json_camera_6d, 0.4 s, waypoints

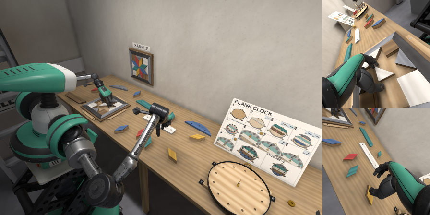R -8 117 856, -2 83 56, 18 -55 82, 40, tips 15 19 124, 24 74 126, 6 74 125, -10 41 66, -21 39 60. L -433 -30 1327, -3 83 55, -80 -35 48, 59, tips 15 -10 124, 24 -84 126, 6 -83 125, -10 -40 64, -21 -39 59. Base. Camera 764, 2 -82 -57
{"right": {"position": [-0.008, 0.117, 0.856], "rotation": [-0.983, -0.123, 0.138, 0.184, -0.549, 0.815], "gripper": 0.040, "thumb": [0.015, 0.019, 0.124], "index": [0.024, 0.074, 0.126], "middle": [0.006, 0.074, 0.125], "ring": [-0.010, 0.041, 0.066], "little": [-0.021, 0.039, 0.060]}, "left": {"position": [-0.433, -0.030, 1.327], "rotation": [-0.593, 0.430, -0.680, -0.804, -0.348, 0.481], "gripper": 0.059, "thumb": [0.015, -0.010, 0.124], "index": [0.024, -0.084, 0.126], "middle": [0.006, -0.083, 0.125], "ring": [-0.010, -0.040, 0.064], "little": [-0.021, -0.039, 0.059]}, "base": [0.000, 0.000, 0.000]}

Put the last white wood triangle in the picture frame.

{"right": {"position": [-0.008, 0.117, 0.857], "rotation": [-0.983, -0.123, 0.138, 0.184, -0.549, 0.815], "gripper": 0.039, "thumb": [0.016, 0.019, 0.124], "index": [0.024, 0.074, 0.126], "middle": [0.006, 0.074, 0.125], "ring": [-0.010, 0.041, 0.066], "little": [-0.021, 0.039, 0.060]}, "left": {"position": [-0.432, -0.035, 1.323], "rotation": [-0.593, 0.431, -0.680, -0.804, -0.348, 0.481], "gripper": 0.058, "thumb": [0.015, -0.010, 0.125], "index": [0.024, -0.084, 0.126], "middle": [0.006, -0.084, 0.125], "ring": [-0.010, -0.040, 0.066], "little": [-0.021, -0.039, 0.059]}, "base": [0.000, 0.000, 0.000]}
